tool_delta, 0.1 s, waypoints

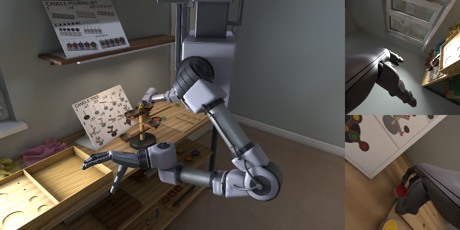R -208 820 1678, 14 96 23, -87 1 49, 18, tips 15 22 108, 23 68 110, 5 43 70, -11 40 62, -27 38 56. L -228 542 637, -66 61 -43, 74 62 -25, 96, tips 15 12 123, 26 -105 124, 5 -106 125, -16 -106 122, -40 -102 103. Base. Camera 851, 1 44 90, 100 -1 0

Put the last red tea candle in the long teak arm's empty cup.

R488490438502503509485t500504499i500495499m500500496r500500497l500501497 L500500499t500500500i500500500m500500500 B500501500
